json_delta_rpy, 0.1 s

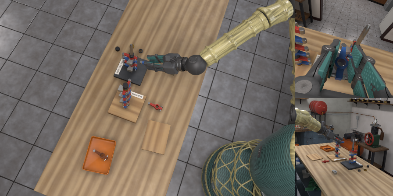R 848 -164 253, 86 -1 -50, -1 -100 0, 26. Camera 689 436 1364, 9 -36 -93, -94 -35 4

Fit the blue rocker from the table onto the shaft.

{"arm": {"position": {"x": 15.5, "y": -6.7, "z": 15.0}, "grip": 0.00}}
